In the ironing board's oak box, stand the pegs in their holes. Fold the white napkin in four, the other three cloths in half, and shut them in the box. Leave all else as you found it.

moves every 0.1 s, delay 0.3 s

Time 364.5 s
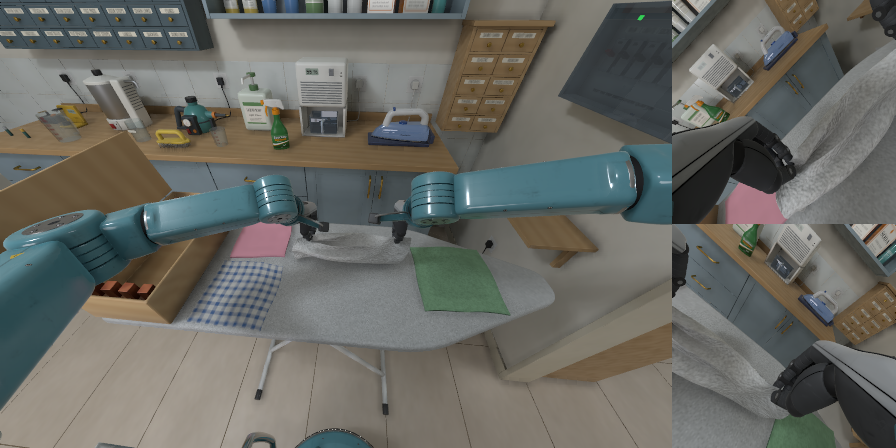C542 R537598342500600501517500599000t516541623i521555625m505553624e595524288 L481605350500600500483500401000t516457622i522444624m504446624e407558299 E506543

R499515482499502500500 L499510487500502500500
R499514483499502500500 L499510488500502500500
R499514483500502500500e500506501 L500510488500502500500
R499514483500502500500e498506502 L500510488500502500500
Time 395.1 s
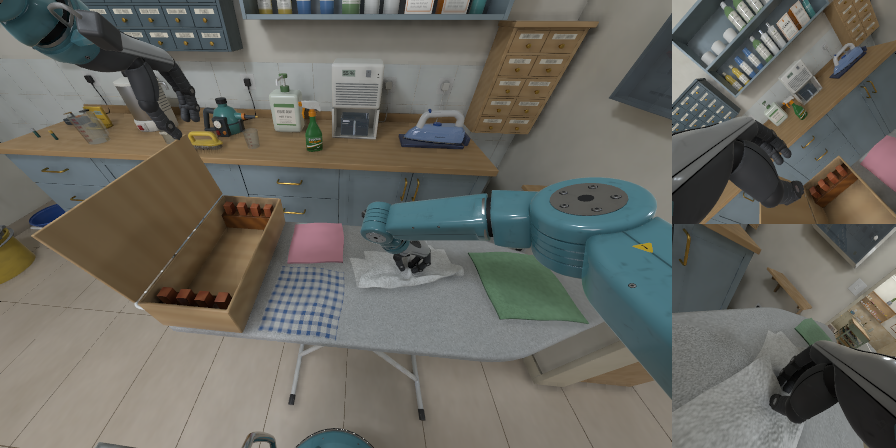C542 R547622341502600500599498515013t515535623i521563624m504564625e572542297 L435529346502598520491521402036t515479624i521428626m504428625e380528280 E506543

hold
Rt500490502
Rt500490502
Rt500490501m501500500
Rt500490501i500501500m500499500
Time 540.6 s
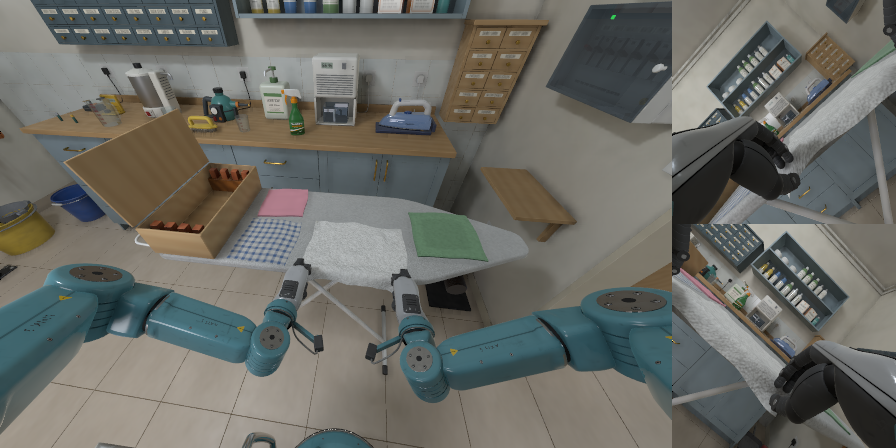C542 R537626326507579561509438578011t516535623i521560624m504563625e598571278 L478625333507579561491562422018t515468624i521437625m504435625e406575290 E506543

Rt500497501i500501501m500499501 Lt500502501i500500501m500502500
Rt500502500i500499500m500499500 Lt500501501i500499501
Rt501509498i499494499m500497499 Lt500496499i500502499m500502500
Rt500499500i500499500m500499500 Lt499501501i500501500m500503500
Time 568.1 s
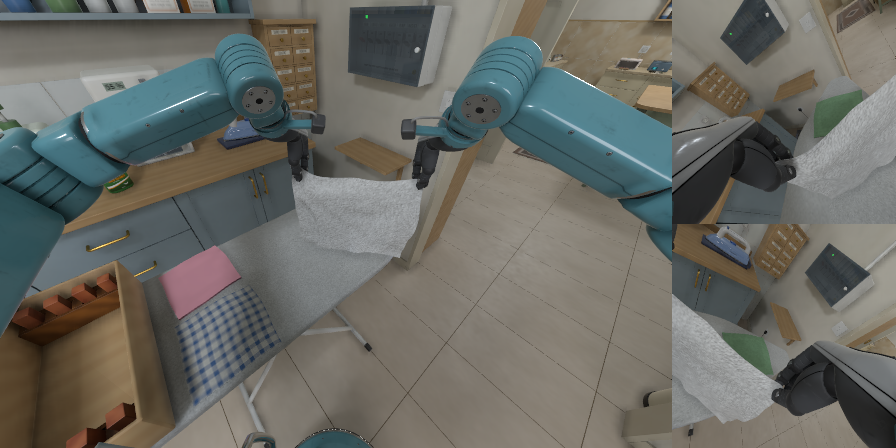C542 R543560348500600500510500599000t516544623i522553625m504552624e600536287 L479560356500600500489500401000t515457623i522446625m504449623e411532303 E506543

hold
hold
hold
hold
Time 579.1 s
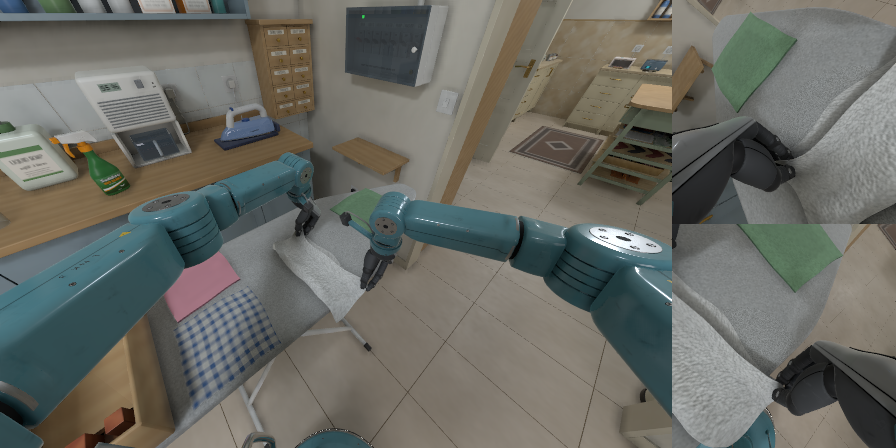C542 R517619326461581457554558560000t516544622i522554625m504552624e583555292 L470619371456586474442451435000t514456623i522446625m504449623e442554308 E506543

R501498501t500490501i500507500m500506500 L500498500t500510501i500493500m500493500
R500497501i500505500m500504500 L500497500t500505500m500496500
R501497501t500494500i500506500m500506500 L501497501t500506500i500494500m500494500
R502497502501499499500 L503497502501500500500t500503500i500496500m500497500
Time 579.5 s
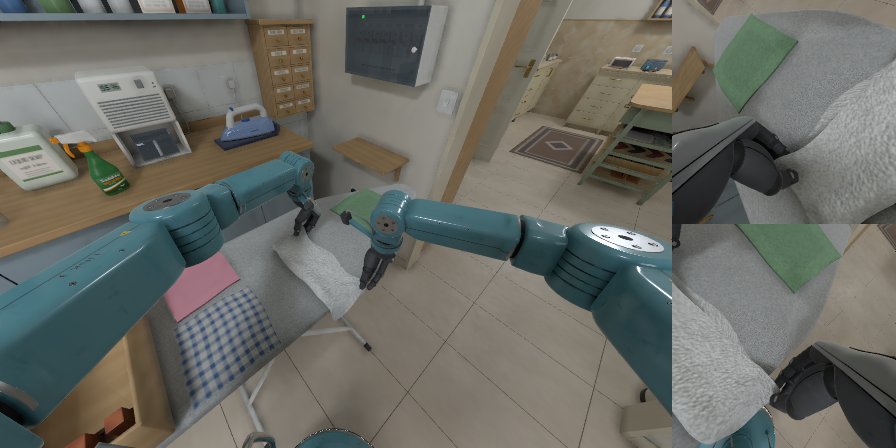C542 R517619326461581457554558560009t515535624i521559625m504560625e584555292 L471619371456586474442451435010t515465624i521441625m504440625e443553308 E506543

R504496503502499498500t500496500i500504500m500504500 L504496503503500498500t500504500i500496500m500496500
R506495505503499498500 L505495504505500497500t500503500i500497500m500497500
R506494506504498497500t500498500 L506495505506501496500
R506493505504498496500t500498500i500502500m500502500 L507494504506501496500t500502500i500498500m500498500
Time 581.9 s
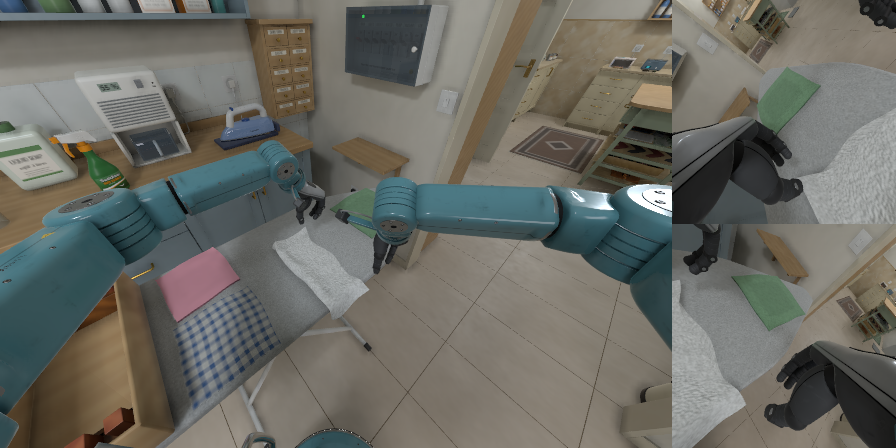C542 R526603329489598482550521584035t515522624i521572625m504572625e588541292 L477605371479598497433484428028t515474624i521431625m504432625e419552305 E506543

R510500487509495495500m500501500 L482514491491495499500t500496500i500504500m500505500
R510500487509495495500t500498500i500501500m500501500 L486514493494496500500t500496500i500504500m500505500
R511500488510496495500m500501500 L490513495496498500500t500496500i500504500
R511500488510496495500i500502500m500501500 L493513496497499501500t500498500i500501500m500501500
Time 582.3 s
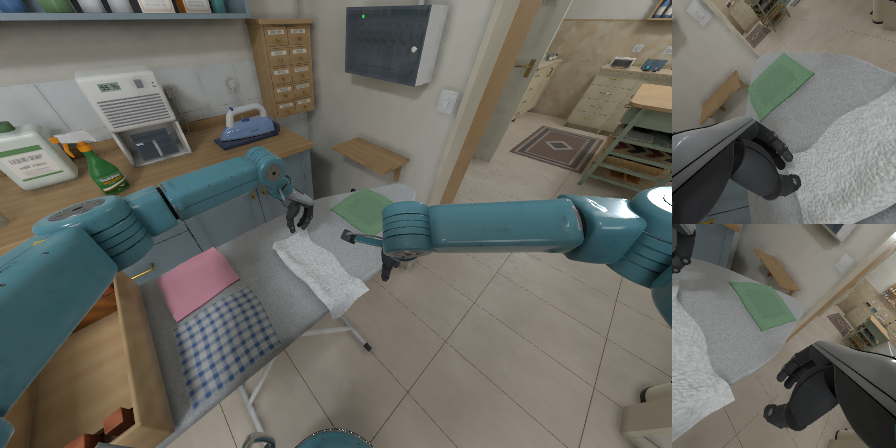C542 R531603325496600495545506589036t515521624i521573625m504573625e592541290 L469611366482597481438474426017t515469624i521436625m504438625e415554303 E506543

R510501487509496495500m500501500e507498497 L494513497t501492498i500505499m500503499
R511501487509496496500t500499500m500501500e506499496 L495513497499500501500t500499500i500501500m501500500
R511502487509496496500m500501500e505500497 L496510498t501493498i500504499m500503499
R511503487509496496500t500499500i500501500m500501500 L498508498t499503501i500500501m500500501
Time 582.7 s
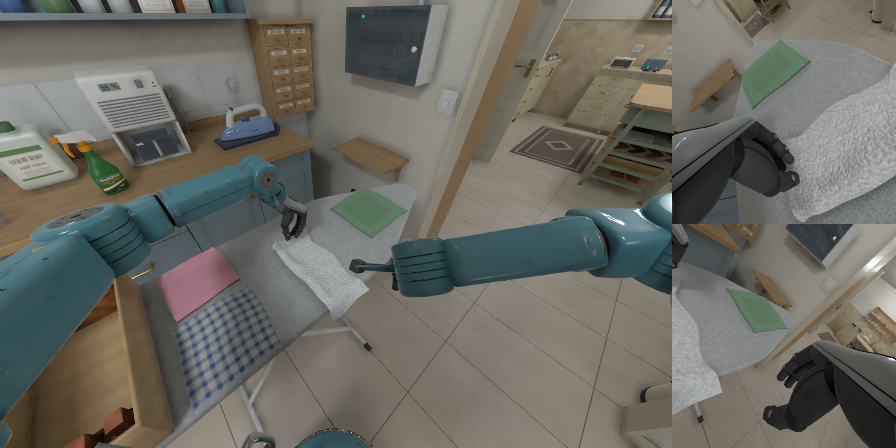C542 R535603321502600508540492591039t515520624i521574625m504574625e595541289 L466616364482595477440470426011t515466624i521439625m504441625e414556302 E506543

R511504486510496496500t500499500m500501500 L498506499
R510505485510496496500t500499500m500501500 L498504499
R510506485510496496500t500499500 L498502498
R510507485510497496500t500498500i500501500m500501500 L497501497
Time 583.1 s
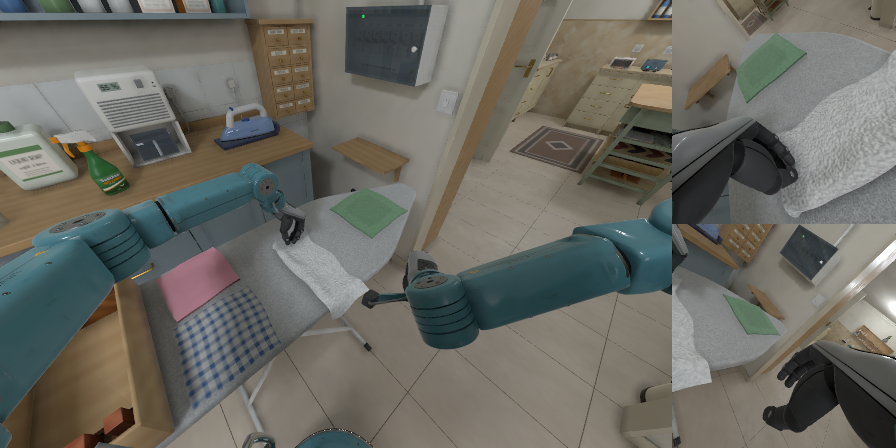C542 R540604315507597524533475591041t515519624i521575625m504575625e598542287 L464620363481595476440469426007t515463624i521442626m504442625e414558301 E506543

R510508484510497497500t500499500 L496501496
R509508485510497498500 L495500496
R505505491506498499500e506520492 L497500497
R501502497e513527484
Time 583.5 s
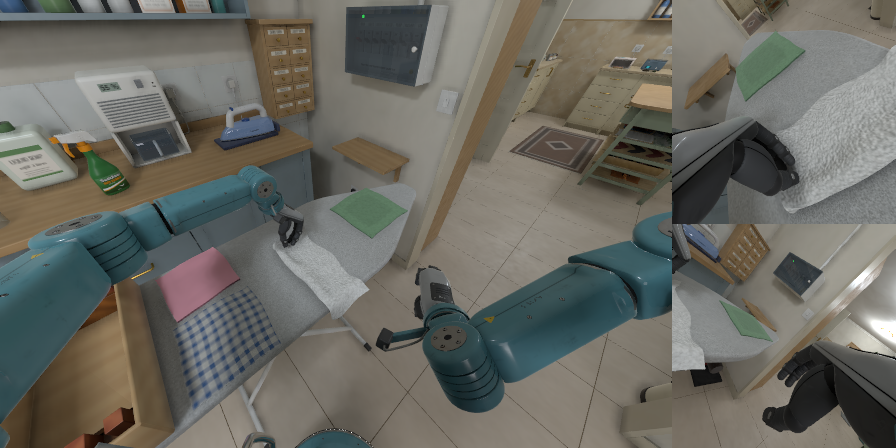C542 R544606310510592537527462588043t515518624i522576625m504576625e598545287 L463621362481595476440470426008t515465624i521442626m504442626e412559301 E506543

Re517530479
Re515531477
Re513530477
Re510530476
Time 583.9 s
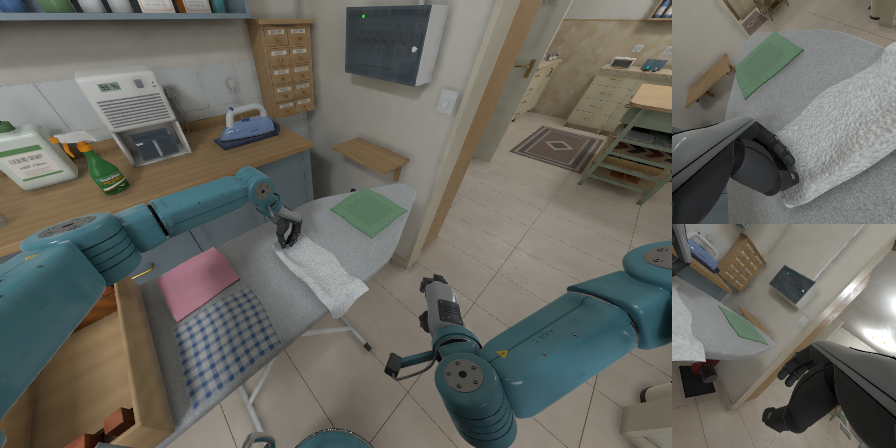C542 R546608307510589544524455586044t515518624i522576625m504576625e603557281 L462621361481595476440470426008t515465624i521442626m504442626e411559300 E506543

Re508529475
Re506528474 Li500500499
Re504527474
Re501527473
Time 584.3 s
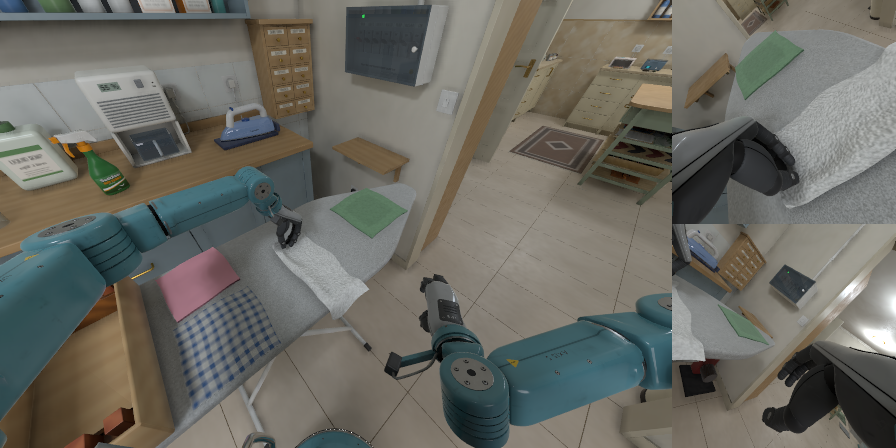C542 R546608307510590543524456586044t515518624i522576625m504576625e607569271 L462621361481595476440470426008t515465624i521442626m504442626e411559300 E506543

Re499527473 Li500499501
Re497526473
Re495525472
R500500500e493525471
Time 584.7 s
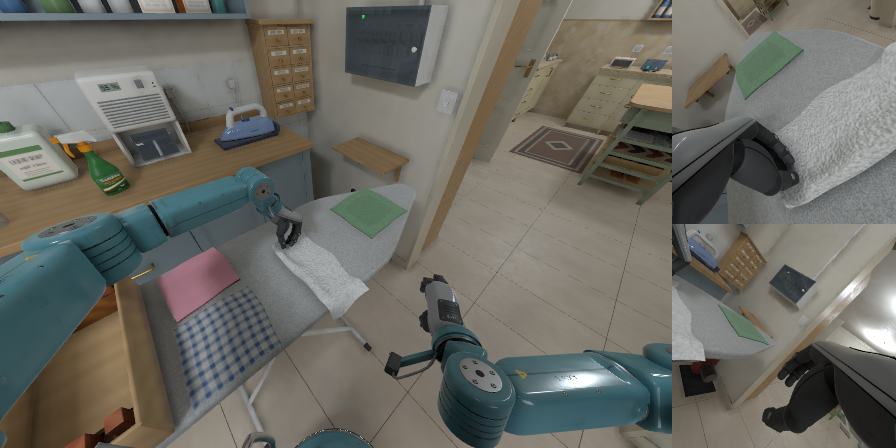C542 R546608307510590543524456586044t515518624i522576625m504576625e608578263 L462621361481595476440470426008t515465625i521442625m504442626e411559300 E506543

Re490524470
Re488524470
Re485523469
Re482522469
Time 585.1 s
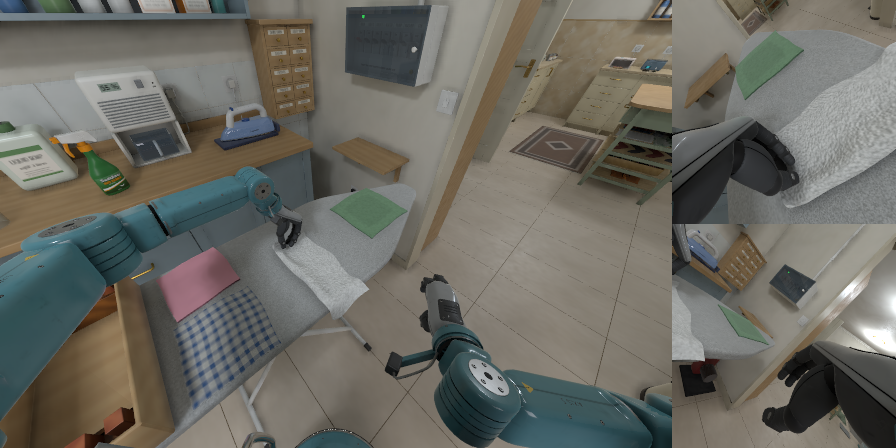C542 R546608307510590543524456586044t515518624i522576625m504576625e605591248 L462621361481595476440470426009t515465625i521442626m504442626e411559300 E506543

R502502497503500499500t500499500m500501500e488515468 L499500499
R506506491507499498500e505502469 L497501498
R509508486510497497500i500501500e519491470 L496500497
R510510483511496498500e523486472 L496499496
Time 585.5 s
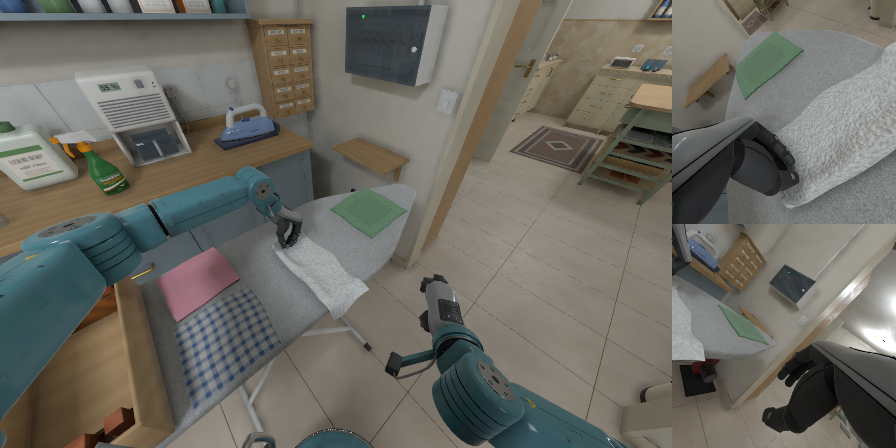C542 R547609307510589544524454586044t515517624i522576625m504577625e599600235 L462621361481595476440470426009t515465625i521442626m504442626e411559300 E506543

R510510483511497498500t500499500m500501500 L497497497
R510510484511497498500 L498494499
R510510484511497497500t500499500i500501500 L499491499
R511510484511497497500 L499487498501499499500
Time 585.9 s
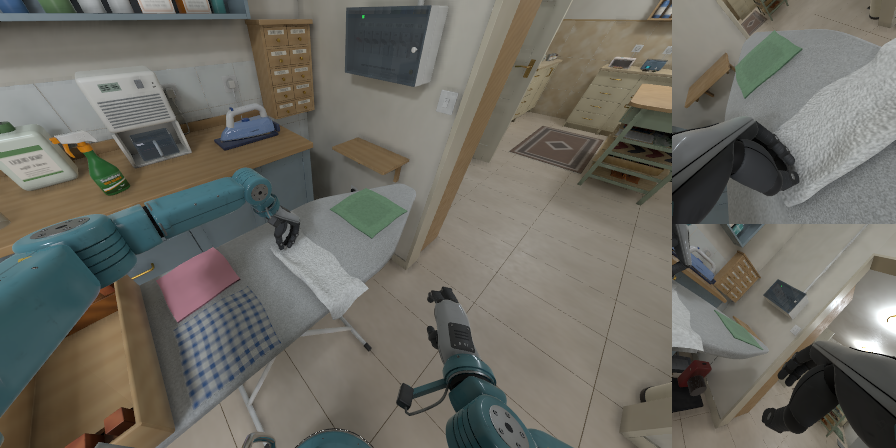C542 R551612301511581558519441579045t515517624i522577625m504577625e608595223 L461620360481595476440469426009t515465625i521441626m504442626e409558299 E506543

R511510484511497498500t500499500m500501500 L499483497503497498500
R510510484510497498500 L498478496505496497500
R510510485510497497500t500499500i500501500 L498476494505495496500e482489493
R510509485510497497500 L498476494505495496500
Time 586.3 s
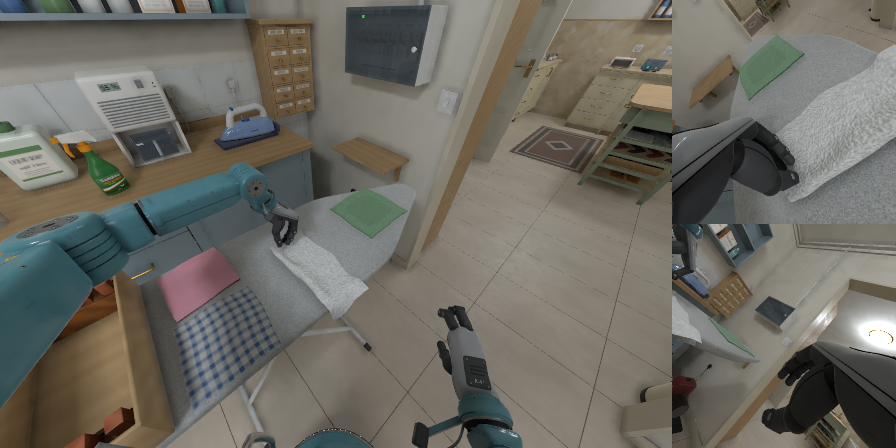C542 R555616294511570571513428569047t515516624i522578625m504578625e614589215 L460615359483596478441472424009t515465625i521441626m504442626e406557298 E506543

R508508487509497498500 L499479495504496497500
R506506491506498499500 L500485497503497498500
R503504495503499499500 L500491499
R501501498 L499497500501499499500
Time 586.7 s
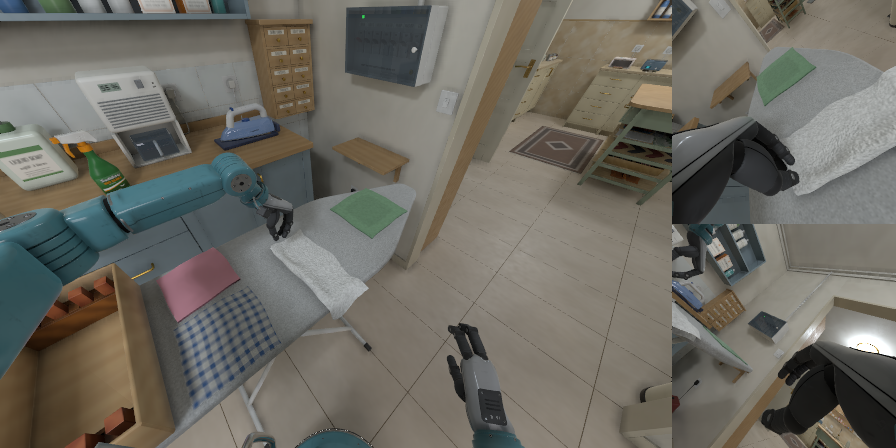C542 R559619288510558581507419558048t515515624i522579625m504579625e617585211 L460605357489598484445481419009t515465625i521441626m504442626e399553296 E506543

L499500500
hold
hold
hold
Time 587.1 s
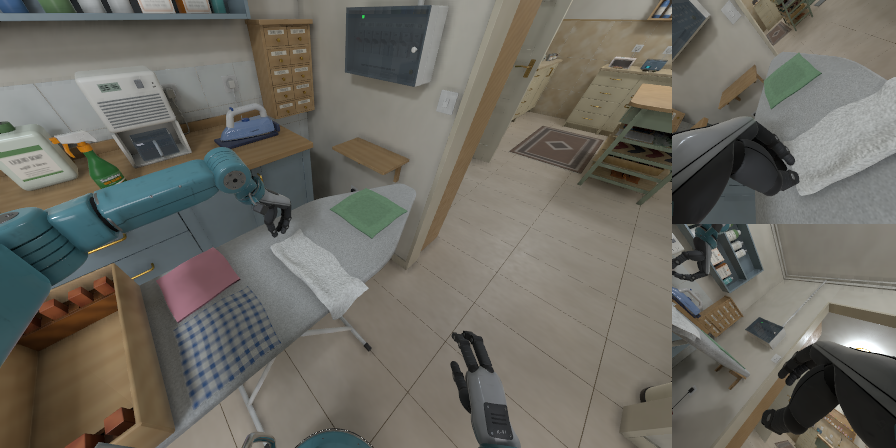C542 R560620287509556582506417556048t515515624i522579625m504579625e617584211 L460603357491599486447483417009t515465625i521441626m504442626e397552295 E506543

hold
R501500501
hold
R501500501501500500500
R500500500
hold
L500499500m500499500
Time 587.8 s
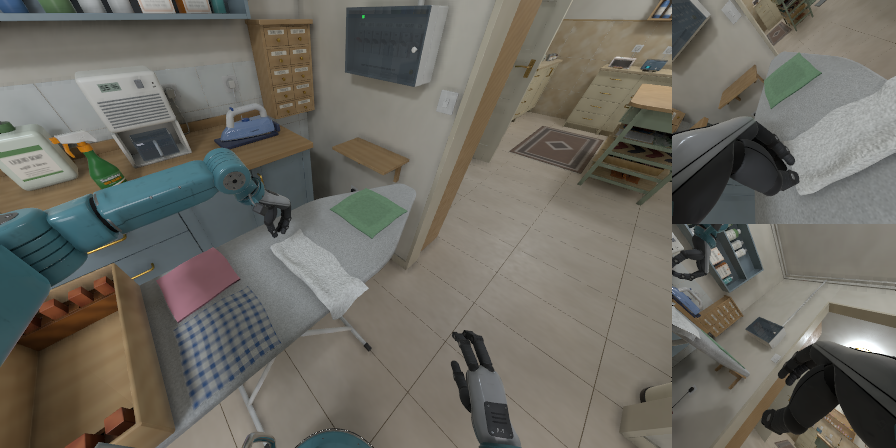C542 R560620287509556582506417556048t515515624i522579625m504579625e617584211 L460603356491599486447483417009t515465625i521441626m504442626e397552295 E506543

L499493499500499500500
L498486499502497499500t500501500i500499500m500498500
L495473498504495498500t500502500i500498500m500498500
L492462496506492497500t500501500
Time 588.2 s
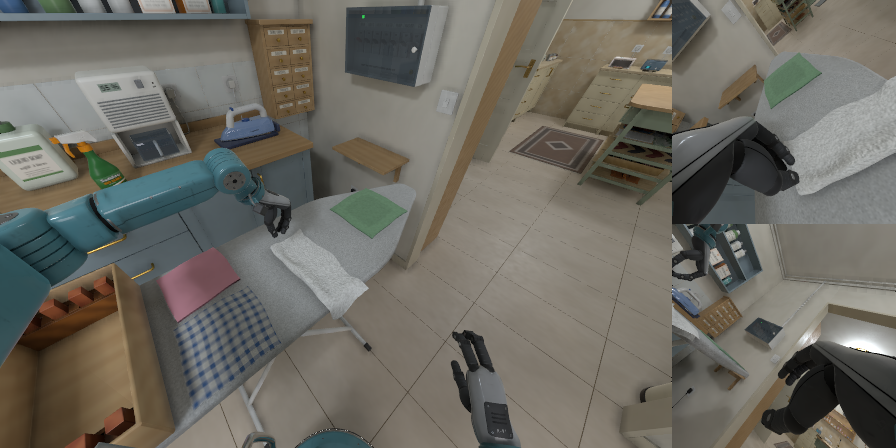C542 R560620287509556583506417555048t515515624i522579625m504579625e617584211 L460603356491599486447483417009t515465625i521441626m504442626e397552295 E506543

L490454495507490496500t500504500i500496500m500497500
L489453495507490497500t500501500i500499500m500499500
L488452494507491497500t500504500i500496500m500496500
L487453493506491497500t501501500i500499500m500499500e488480491
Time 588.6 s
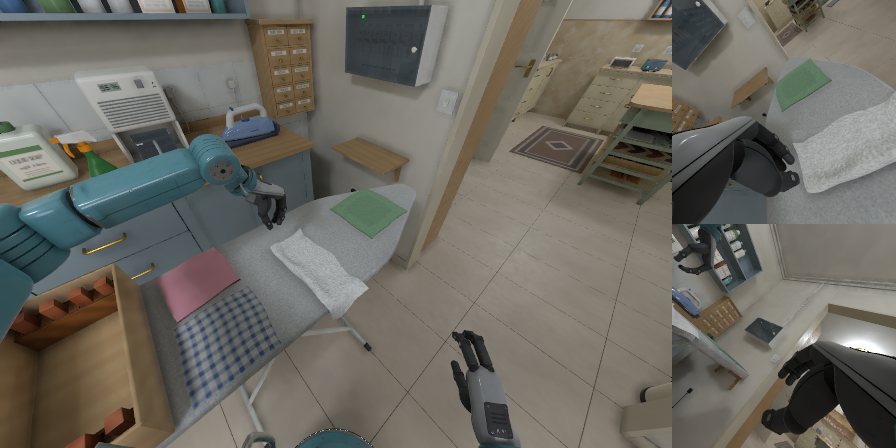C542 R560620287509556583506417555048t515515624i522579625m504579625e617584211 L457590355495600492454491412012t515466625i521440626m504439626e392547291 E506543

L485453492506491498500t501504500i500496500m500496500
L484454492506492498500t500501500i500499500m500499500
L483455491506492498500t500503500i500497500m500497500
L483455491506492499500t500501500i500499500m500499500
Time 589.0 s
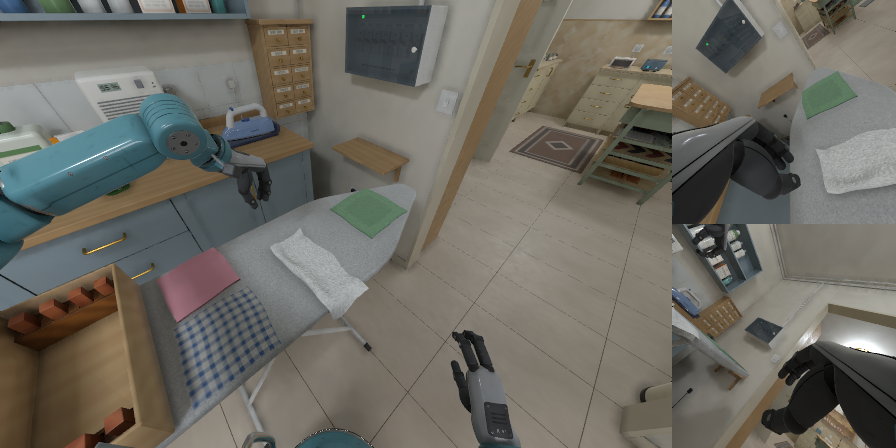C542 R560620287509556583506417555048t515515624i522579625m504579625e617584211 L453572353500600501465501406018t515469625i521437626m504437626e387542288 E506543

L482454491505493499500t500503500i500497500m500497500
L482454490505493499500t500501500i500499500m500499500
L483456490505493499500t500503500i500497500m500497500
L484459491505493499500t500501500i500499500m500499500e495484493
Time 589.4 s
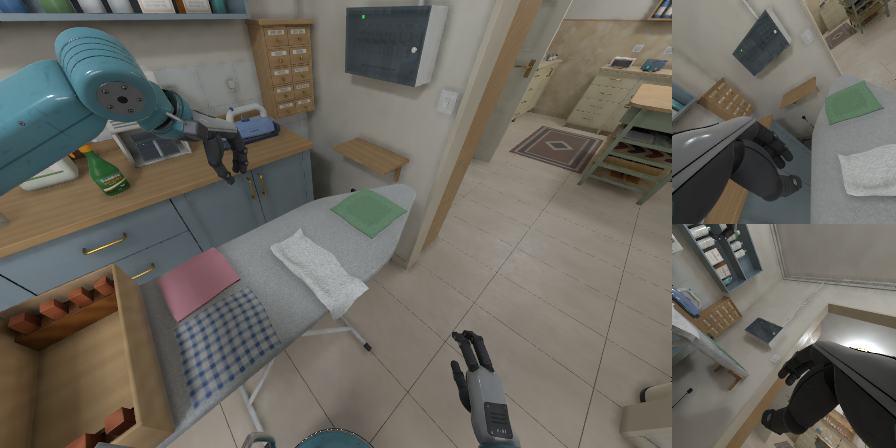C542 R560620287509556583506417555048t515515624i522579625m504579625e617584211 L445551350502599511478511403023t515472625i521434626m504434626e382534283 E506543

L487469494504495499500t500502500i500498500m500498500
L491480496503496499500t500502500
L496490498
hold
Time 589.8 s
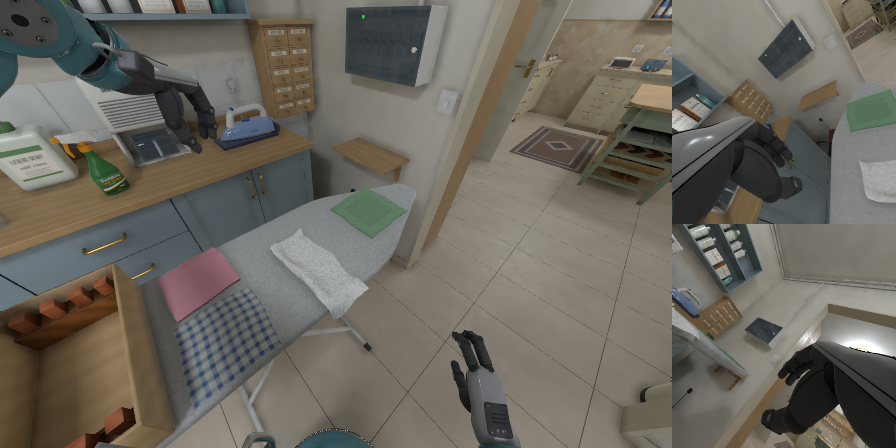C542 R560620287509556583506417555048t515515624i522579625m504579625e617584211 L439534346502598518487518403028t515474624i521432626m504432626e381528281 E506543

hold
hold
hold
hold
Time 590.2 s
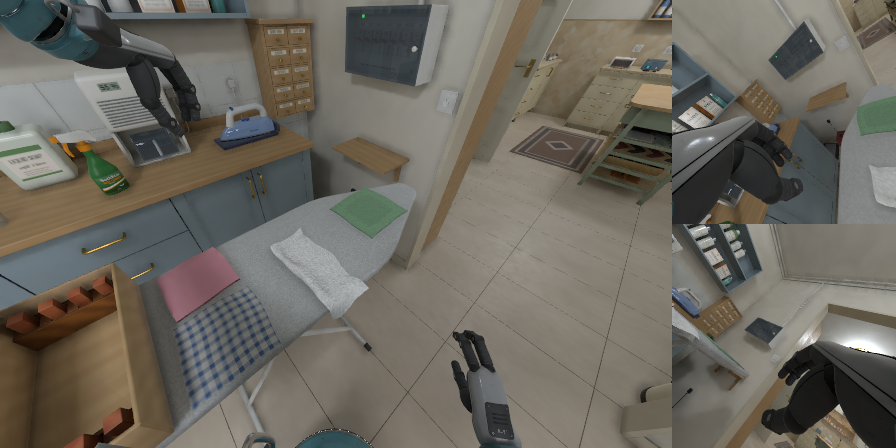C542 R560619287509556583506417555048t515515624i522579625m504579625e617584211 L436528345502598521491521403030t515476624i521431626m504431626e380526280 E506543

B500498505
B499496514
B498493525
B497490536
L500499500 B496487546
B496485554
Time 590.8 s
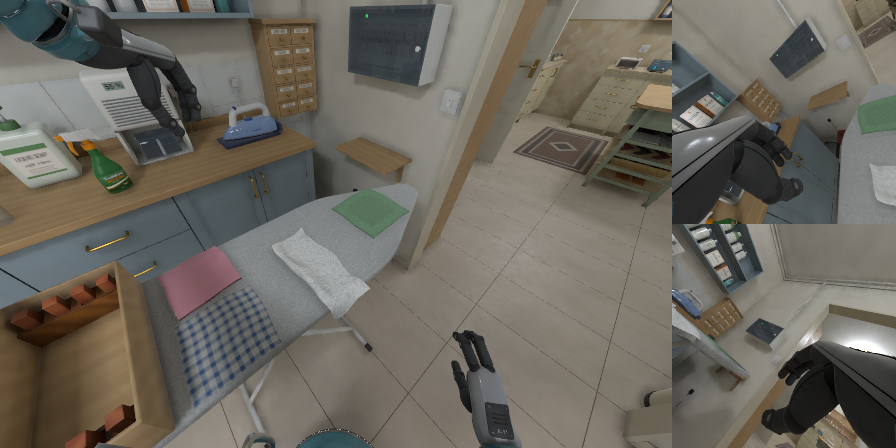C542 R560619287509556583506417555048t515515624i522579625m504579625e617584210 L436528345502598521491521403030t515476624i521431626m504431626e380526280 E506543

B496483561
B495481567
B495480572
B495479576
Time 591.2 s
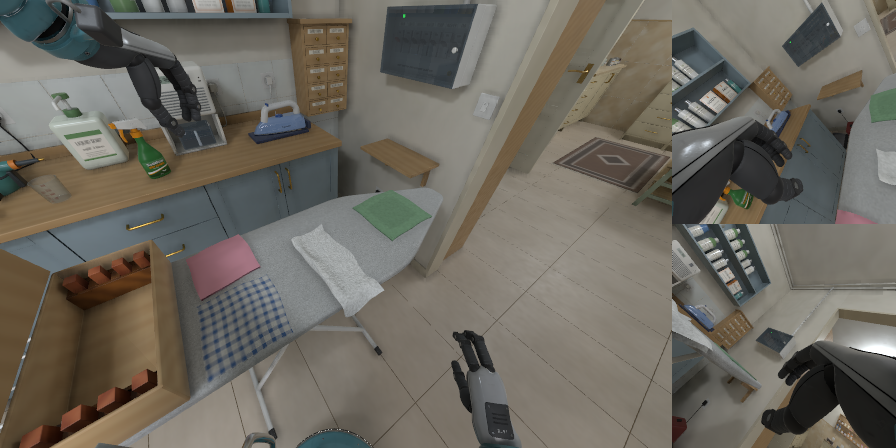C542 R560619287509556583506417555048t515515624i522579625m504579625e617584211 L436528345502598521491521403030t515476624i521431626m504431626e381526280 E506543

B495479577
B495479577
B495479576
B495480573
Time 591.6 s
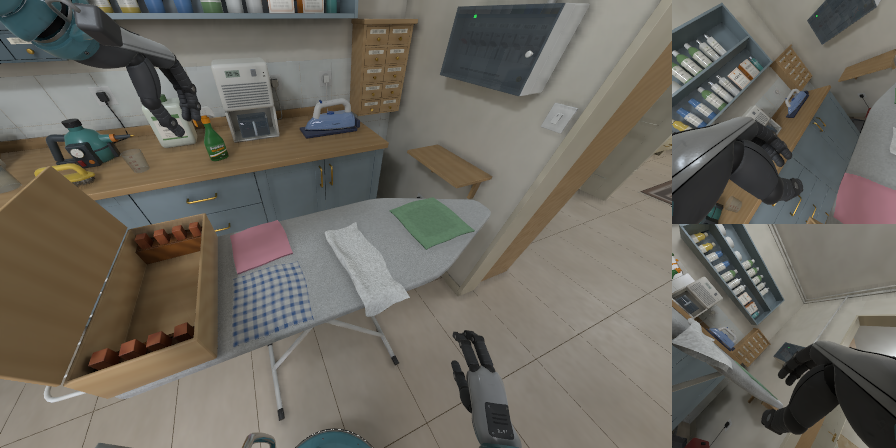C542 R560619287509555583506417555048t515515624i522579625m504579625e617584211 L436528345502598521491521403030t515476624i521431626m504431626e380526280 E506543

B495481568
B496483561
B496485554
B497487546
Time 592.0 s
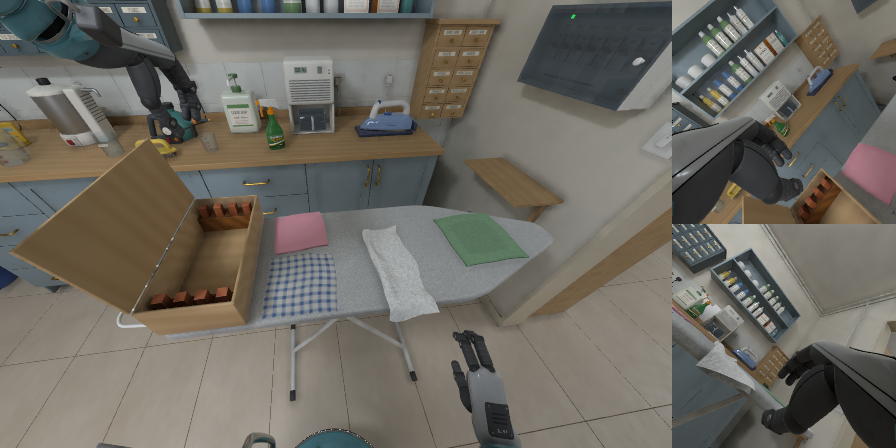C542 R560619287509556583506417555048t515515624i522579625m504579625e617584211 L436528345502598521491521403030t515476624i521431626m504431626e380526280 E506543

B497490537
B498493527
B499495517
hold
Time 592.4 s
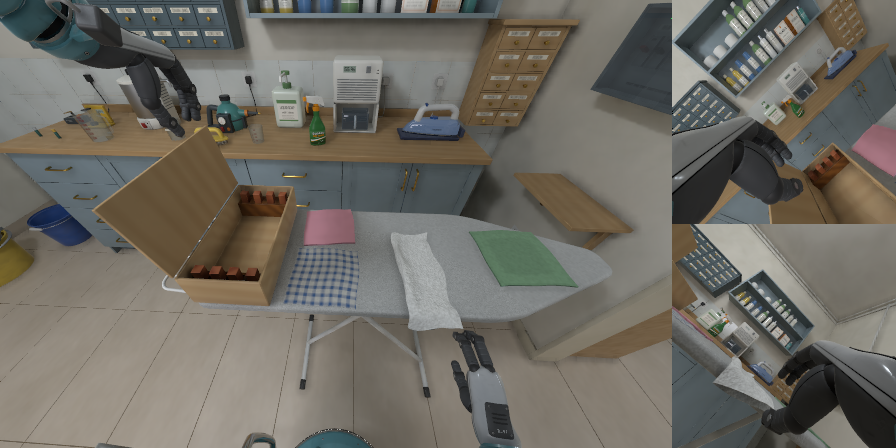C542 R560619287509556583506417555048t515515624i522579625m504579625e618584212 L436528345502598521491521403030t515476624i521431626m504431626e380526278 E506543

hold
hold
hold
hold
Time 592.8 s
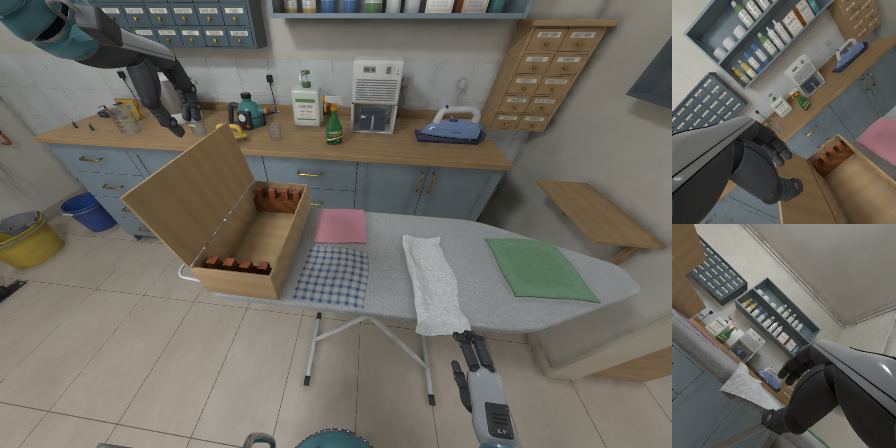C542 R560619287509556583506417555048t515515624i522579625m504579625e617584211 L436528345502598521491521403030t515476624i521431626m504431626e380526280 E506543

hold
R500502502t501498500i499501500m500501500
R500504504501500500500t501497500i499503500m500503500
R501507508t500497500i500503500
R501510511502500500500
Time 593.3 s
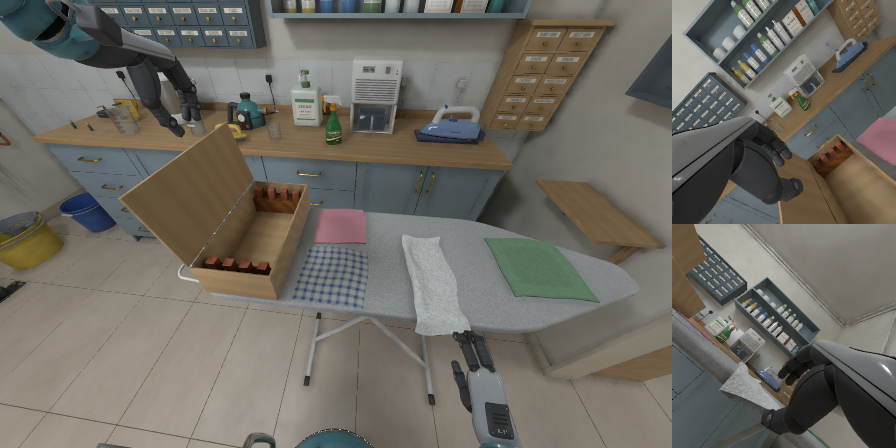C542 R560619287509556583506417555048t515515624i522579625m504579625e617584211 L436528345502598521491521403030t515476624i521431626m504431626e380526280 E506543

R501512513502500500500t500496500i500503500m500503500
R501512514502499500500t500498500m500502500
R501510515502499500500t500496500i500503500m500503500
R502507516502500500500t500498500
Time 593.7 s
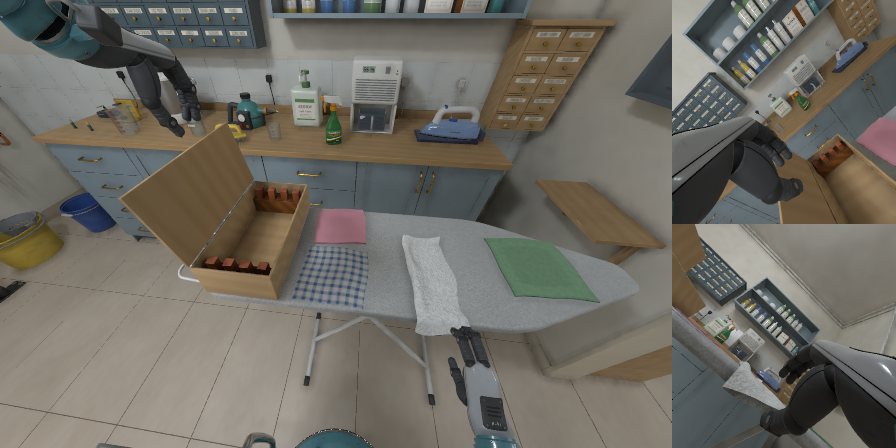C542 R560623291509554584506416553054t515512624i521582625m504582625e615587212 L436528345502598521491521403030t515476624i521431626m504431626e381526280 E506543

R502503518t500498500i500502500m500502500
R502501519i500502500m500502500
R502499519501500500500t500499500
R501499517t500501500i500499500m500499500
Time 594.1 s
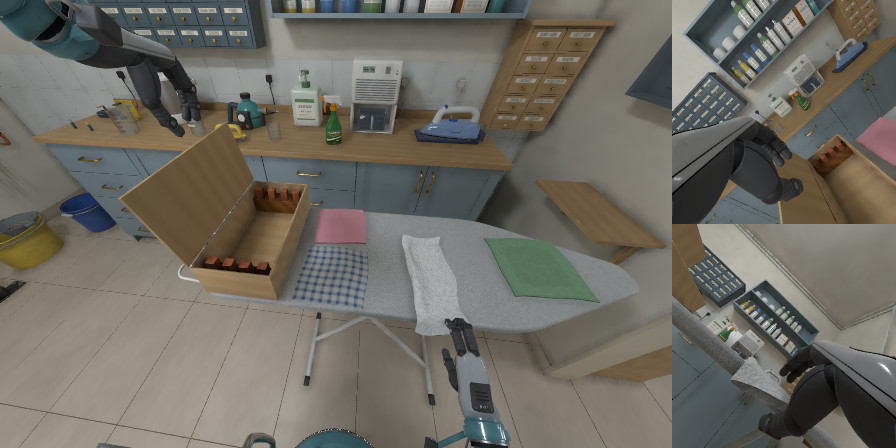C542 R561626298509551586506414551061t515509624i521585625m504585625e613590215 L436528345502598521491521403030t515476624i521431626m504431626e381526280 E506543

R501498511m500499500
R501498504t500502500i500497500m500497500
R500497499t500506500i500497500m500499500
R500496496t500502500m500498500
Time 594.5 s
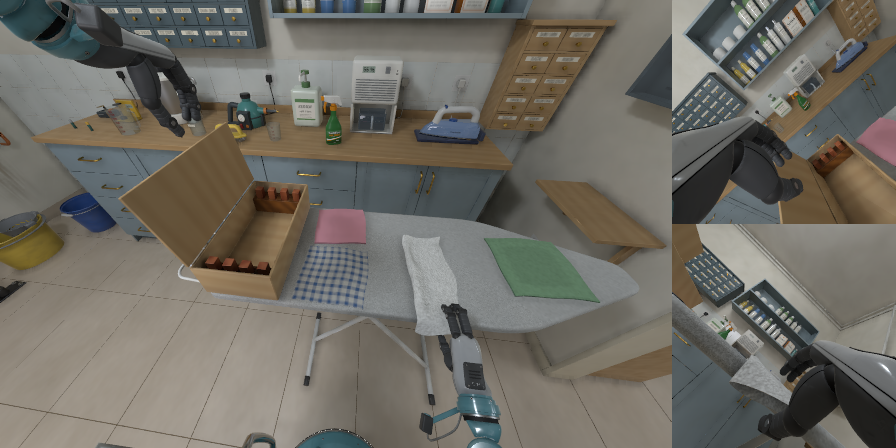C542 R562626305509550586506413550062t515508624i521586625m504586625e612591219 L436528345502598521491521403030t515476624i521431626m504431626e381526280 E506543

R500497495t500503500i500498500
R499498496t500508500i500494500m500496500
R499498496t500504500i500496500m500495500
R499497496t500503500m500498500
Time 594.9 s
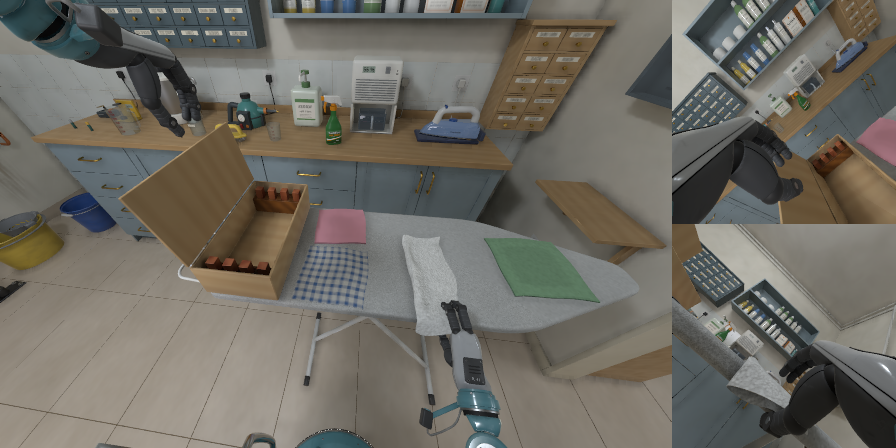C542 R562625305509550586506414550056t515512624i521582625m504584625e613590218 L436528345502598521491521403030t515476624i521431626m504431626e381526280 E506543

R500497496t501509499i500494499m500496499
R500498497t500503500i500495500m500495500
R500498497t500503500
R500498498t499502501i500497501m500496501
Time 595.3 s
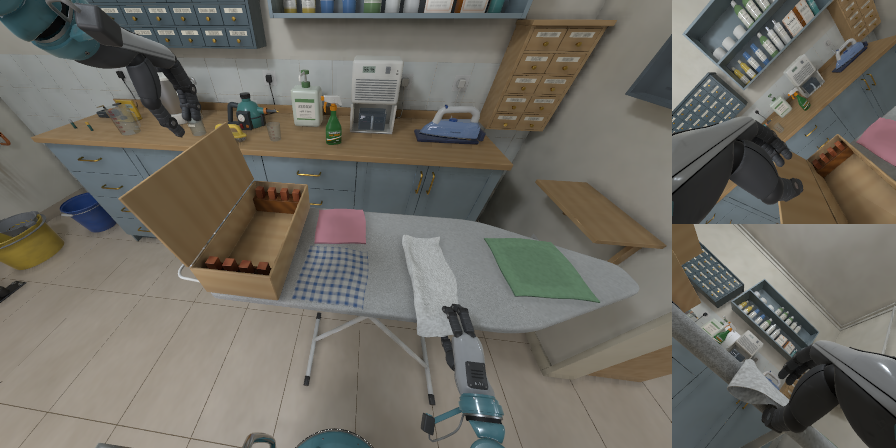C542 R561624303509550586506414550047t515517624i521578625m504580625e614590217 L436528345502598521491521403030t515476624i521431626m504431626e381526280 E506543

R500498498i500496500m500495500
R500498498t500503500i500495500m500495500
Rt500505500i500495500m500494500
R500499499t500502500i500499500m500499500
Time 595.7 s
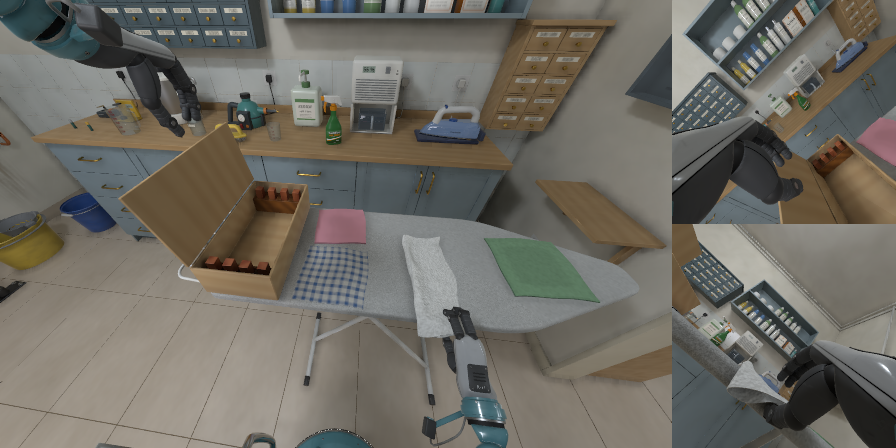C542 R561623302509550586506414550037t515521624i521573625m504575626e614589217 L436528345502598521491521403030t515476624i521431626m504431626e381526280 E506543

Rt500508498i500496499m500498499
R500499499t500501500i500499500m500499500
Rt501506498i500495499m500497499
Rt500499500i500500501m500498500
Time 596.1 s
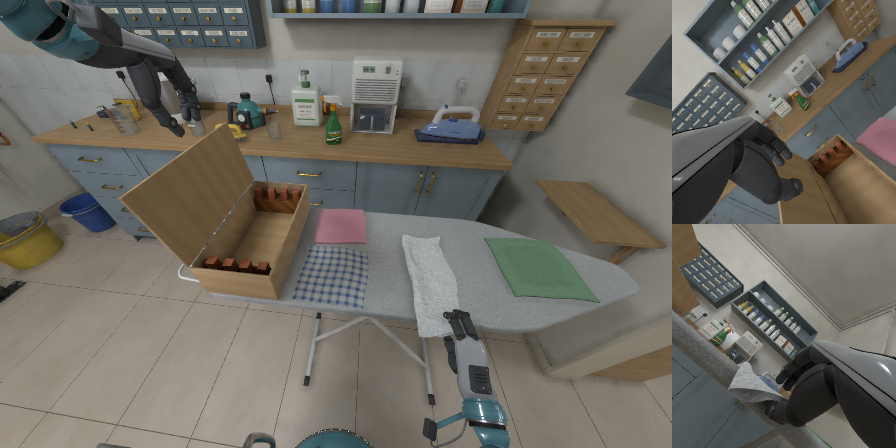C542 R561622301509550586506414550027t515526625i521568625m504569626e614589216 L436528345502598521491521403030t515476624i521431626m504431626e381526280 E506543

Rt500502500i500499500
Rt501508498i500495498m500497499
Rt500499500i500498499m500499500
Rt500505499i500495499m500498500
Rt499494502i500504502m500501501
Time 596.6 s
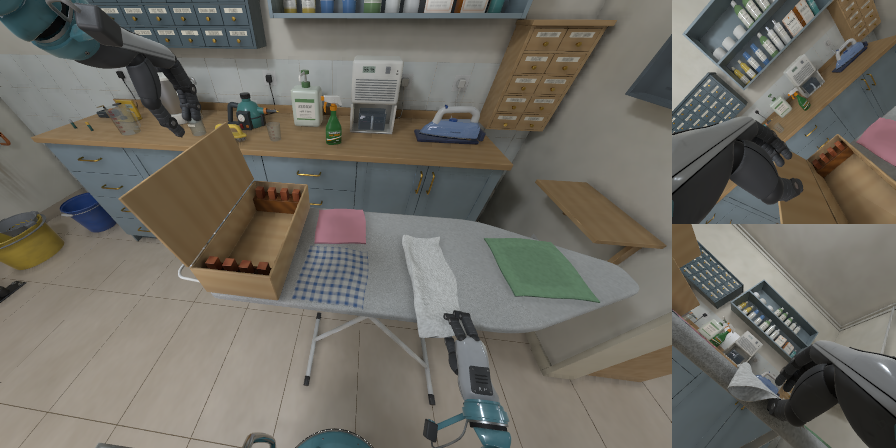C542 R561622301509550586506414550021t515530624i521565625m504566625e614589216 L436528345502598521491521403030t515476624i521431626m504431626e381526280 E506543

hold
Ri500504501
hold
hold
